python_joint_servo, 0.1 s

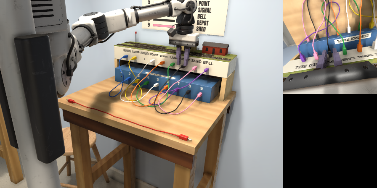R joints -31 97 81 71 -93 -100 -44, 857 -54 144, 2 1 -100, -4 100 1, 20. Torso joints 630. Base. Camera -59 -447 407, 77 50 -38, 55 -84 1
arm.servo_j([-0.538, 1.693, 1.417, 1.246, -1.622, -1.745, -0.759])
arm.gripper.move(0.020)
torso.move(0.630)
base.move(0.000, 0.000, 0.000)

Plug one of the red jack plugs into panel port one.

arm.servo_j([-0.643, 1.712, 1.393, 1.418, -1.631, -1.763, -0.940])
